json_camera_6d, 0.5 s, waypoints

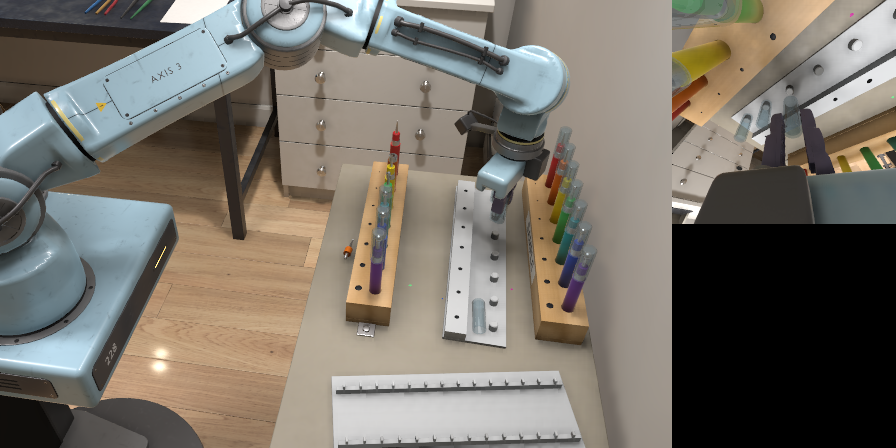R 252 -40 948, 0 74 67, -59 54 -60, 17. Camera 684, 1 -74 -67
{"arm": {"position": [0.252, -0.040, 0.948], "rotation": [0.804, 0.400, -0.439, -0.594, 0.536, -0.600], "gripper": 0.017}}

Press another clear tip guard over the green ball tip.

{"arm": {"position": [0.192, -0.103, 0.887], "rotation": [0.764, 0.433, -0.477, -0.645, 0.502, -0.577], "gripper": 0.000}}
